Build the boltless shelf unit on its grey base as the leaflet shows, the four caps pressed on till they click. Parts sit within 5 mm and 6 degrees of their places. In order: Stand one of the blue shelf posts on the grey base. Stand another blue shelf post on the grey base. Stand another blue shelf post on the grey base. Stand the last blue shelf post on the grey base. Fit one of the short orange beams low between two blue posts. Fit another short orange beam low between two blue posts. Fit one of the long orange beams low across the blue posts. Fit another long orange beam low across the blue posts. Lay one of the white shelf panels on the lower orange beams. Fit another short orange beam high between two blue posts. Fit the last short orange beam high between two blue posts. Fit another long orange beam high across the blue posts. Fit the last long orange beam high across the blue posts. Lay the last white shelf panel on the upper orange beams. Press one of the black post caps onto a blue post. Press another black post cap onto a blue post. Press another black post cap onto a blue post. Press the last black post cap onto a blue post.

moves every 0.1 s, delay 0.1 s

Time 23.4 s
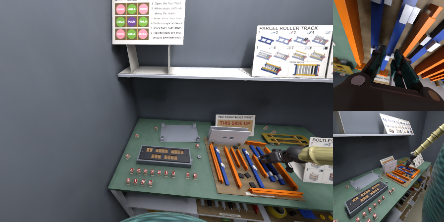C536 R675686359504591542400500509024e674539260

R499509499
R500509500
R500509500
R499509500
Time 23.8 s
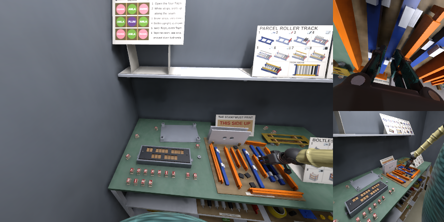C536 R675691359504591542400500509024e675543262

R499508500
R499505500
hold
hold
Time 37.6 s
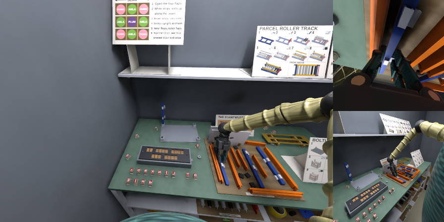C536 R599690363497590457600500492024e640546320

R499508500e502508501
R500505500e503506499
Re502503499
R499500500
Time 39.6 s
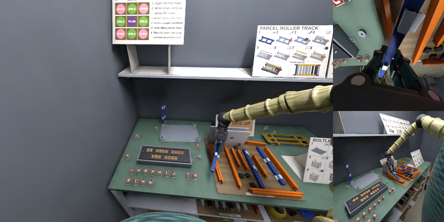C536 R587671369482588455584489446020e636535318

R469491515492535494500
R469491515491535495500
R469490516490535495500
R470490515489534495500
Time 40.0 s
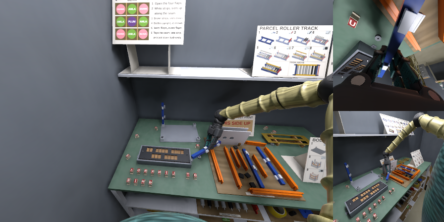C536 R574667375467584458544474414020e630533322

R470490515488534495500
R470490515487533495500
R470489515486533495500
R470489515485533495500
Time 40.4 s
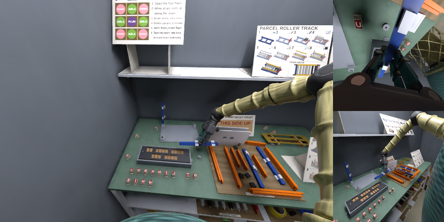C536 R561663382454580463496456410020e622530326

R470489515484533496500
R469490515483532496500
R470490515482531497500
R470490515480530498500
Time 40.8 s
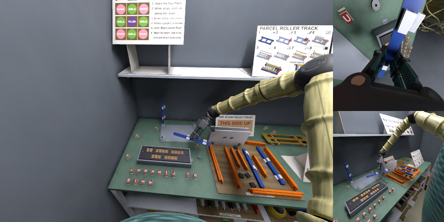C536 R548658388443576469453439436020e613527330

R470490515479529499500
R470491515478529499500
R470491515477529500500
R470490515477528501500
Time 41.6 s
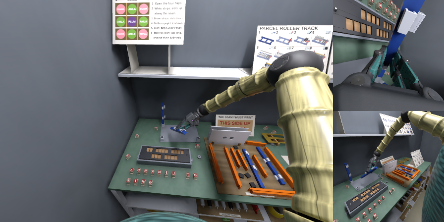C536 R523651402423560480437432536020e596526338

R471492515474526502500
R471492515473525502500
R471493514473524503500
R471493514473524504500
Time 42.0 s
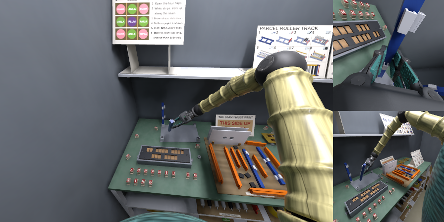C536 R510647408415552488461455580020e588527341

R472493514474523505500
R474495513475521505500e485503505
R480505510482516503500e488508506
R488515506490510502500e495514507
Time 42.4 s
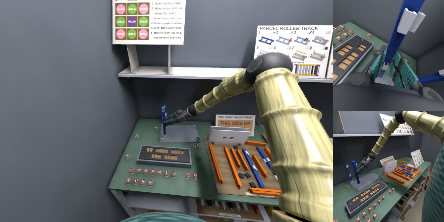C536 R498645414410544498493491599020e581528343

R495514502495505502500e500513506
R500507500e501507503
R501502499e501502501
Re501501500
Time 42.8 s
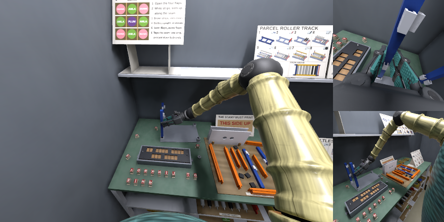C536 R495650416409542502502501600020e580533345

hold
hold
hold
hold
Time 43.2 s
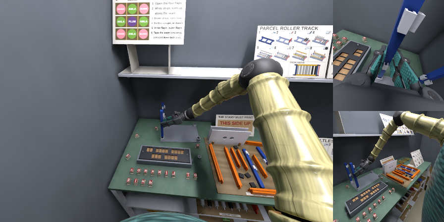C536 R495650416409542502502501600020e580533345

R499500500
R499502500
R499504499501500500500
R499505499
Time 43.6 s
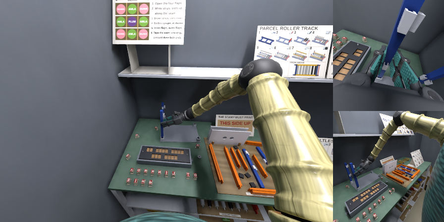C536 R495650416409542502502501600020e580533346

R500505499
R500505500
R500505500
R500505500
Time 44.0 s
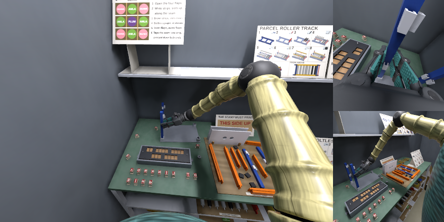C536 R495653416409542502502500600020e581535346

R500505500
R500505500
R500505499
R500506499
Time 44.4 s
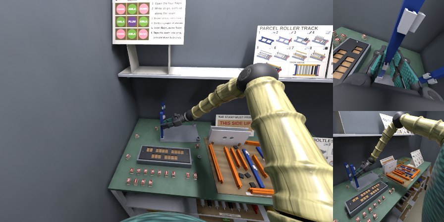C536 R495655416409542502502500600020e581537347

R500505500
R500505500
R499505500
R499505500
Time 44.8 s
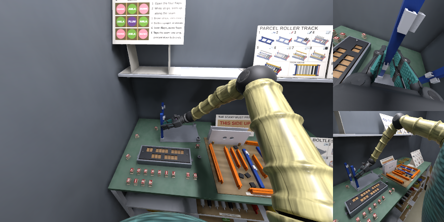C536 R495658416409542502502500600020e581539348

R500505500
R500505500
R500505500
R500505500
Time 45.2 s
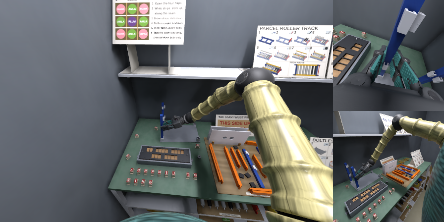C536 R495660416409542502502500600020e581541348

hold
R500502499
hold
hold
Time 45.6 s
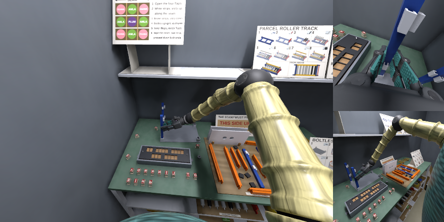C536 R495661416409541502502500600020e581542349

R500500500500500500500
hold
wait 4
R500499500500500499518
R500498500
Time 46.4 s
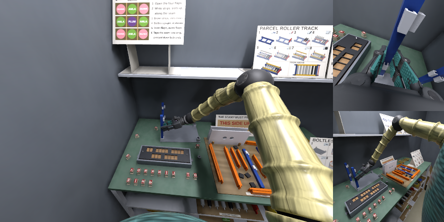C536 R495661416409541502502500600020e581542349

hold
hold
hold
hold
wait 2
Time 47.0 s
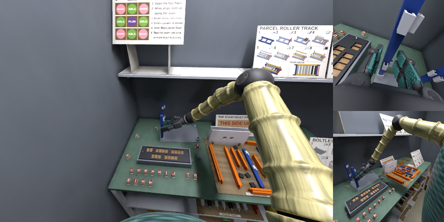C536 R495660416409542502502500600038e581541348

R510495499
R521491498
R534489496498503499500
R542491493495506498500
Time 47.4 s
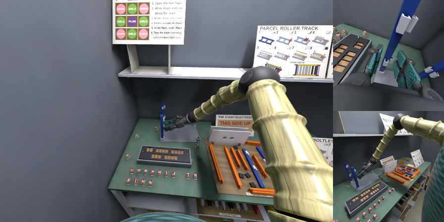C536 R501658415409542503503500600038e584539347

R551496487492512496500e527476483
R558503482490516494500e529474480
R562505479489518494500e531475478
R563505479488519494497e530476476
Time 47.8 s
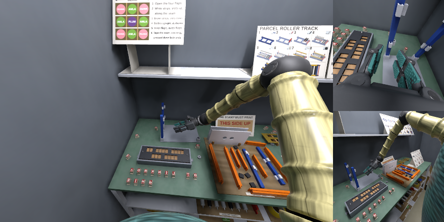C536 R524658410414549514522511597038e595530340

R564506479489520494500e529477475
R563506479490519494500
R562505478491519494500
R563506479491519495500
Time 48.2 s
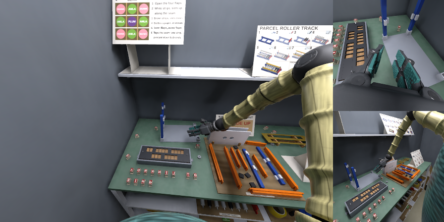C536 R551660400425559529550523583035e609521329

R564506479492519495500e526486475
R565506479493519496500e526487474
R563506479494519496500e529491472
R563506479495518496500e531494470
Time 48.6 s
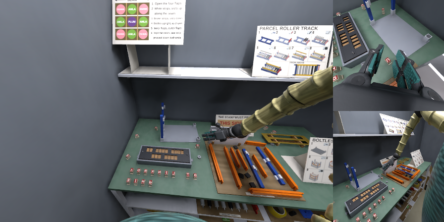C536 R579663391439567542573527563035e622515318

R563505479497517496500e533496468
R564505479499517496500e535499465
R564505479500517496500e538503462
R564505479501516495500e538506459
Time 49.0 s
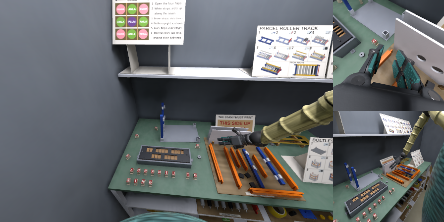C536 R606665382455571553588525541035e636514304

R564505479503515495500e535507460
R564506479504514495500e529507465
R564505479505513495500e522505471
R564505480506513495500e516504478
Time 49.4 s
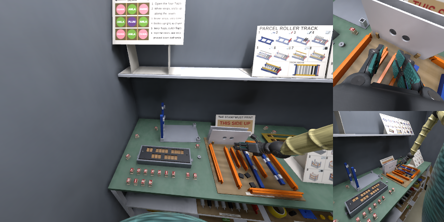C536 R633668373472571564596518522035e651517287

R564505480506513494500e513505482
R564504480507512494500e511506485
R565504479508511494500
R563504480508510493500
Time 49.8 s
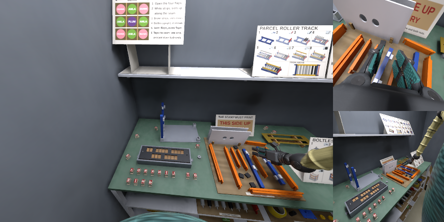C536 R661670364489566574599510506035e658519278

R559509481507509493500
R552514484507508494500
R533523489505505496500
R515527496502502497500
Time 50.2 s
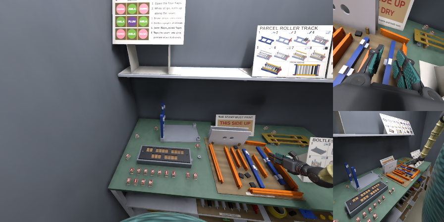C536 R684675356504559581600502494035e665526271

R504519500501501498500
R499508501
hold
hold
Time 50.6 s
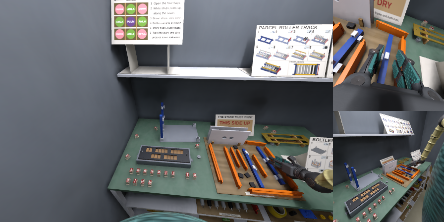C536 R685683355505557582600500493035e667535272

hold
hold
R498499500
hold
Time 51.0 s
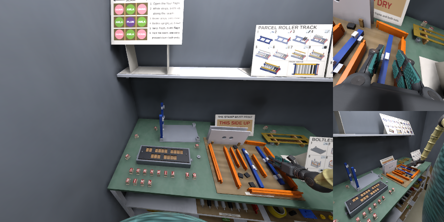C536 R684682355506557582600500493035e666534272

hold
hold
R501501500
R502502500
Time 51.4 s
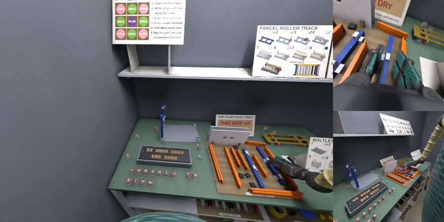C536 R686682355506557582600500493035e669534272

hold
hold
hold
hold
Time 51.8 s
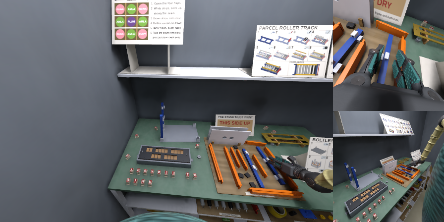C536 R686683355505557582600500493035e668535272

R498504499
R500511500
R500516500500501500500
R500517500
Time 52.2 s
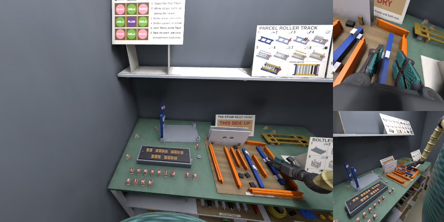C536 R686686355506557582600500493035e669537272

R501517499
R501514499
R500508499
R498501500
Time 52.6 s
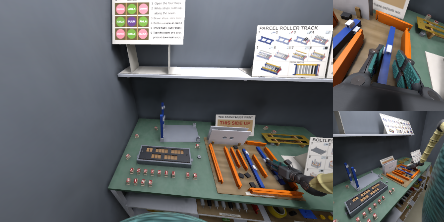C536 R687692355506557582600500492035e671544273

hold
R497498500500500500473
hold
hold
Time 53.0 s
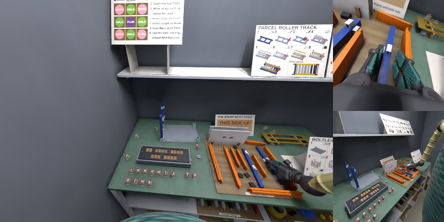C536 R685693355506557582600501492032e670544273

R498500500
hold
hold
hold
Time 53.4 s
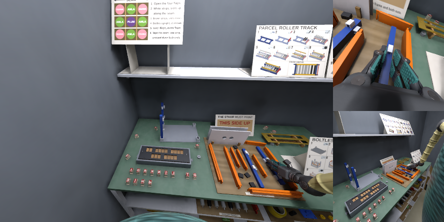C536 R686693355506557582600500492020e670544273

hold
hold
R501489500
R499477500e493478500
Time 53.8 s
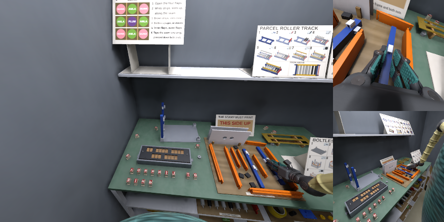C536 R687692355506557582600501492020e672545273

R491467501498499500500
R481462501494499501500
R464461504488498503500
R448463506483497505500
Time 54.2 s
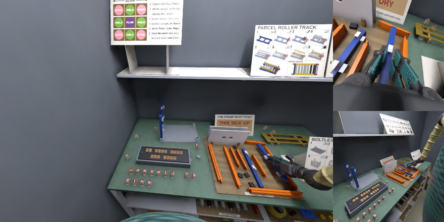C536 R679680356504562578600502493020e662531274

R439466507480497505500
R436468508479497505500
R445474508482497504500
R457480508485498502500
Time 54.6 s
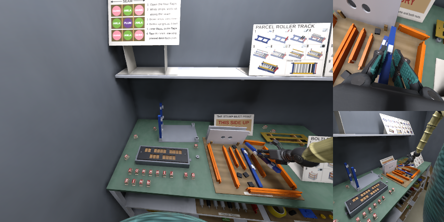C536 R654667359495582557600509496020e643508282

R466485507487498502500e550528438
R466485509486498504500e552536442
R461483511483498506500e533530470
R453481516479497506500e512519502
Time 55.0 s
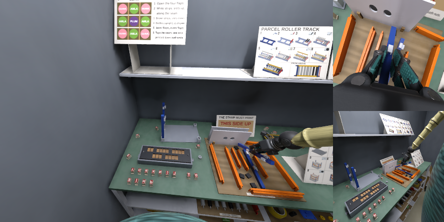C536 R640657363490593535599512496020e658511267

R442476523477497504500e496511527
R435475527477497502500
R431477530477497501500
R431482534478498500500
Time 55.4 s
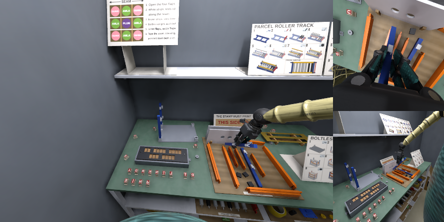C536 R613651371485599505599515496020e644512279

R435486538479498499500
R440491542480498498500e460520563
R447495543481498498500e457525561
R454499544483498497500
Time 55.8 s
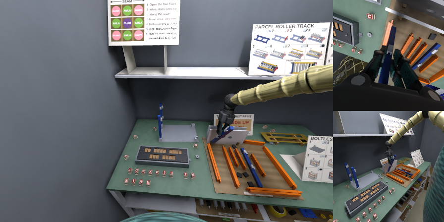C536 R590645387488596473599511495020e626514309

R461502545484498497500
R469506545485498497500
R472510545486498497500
R469510542489498496500
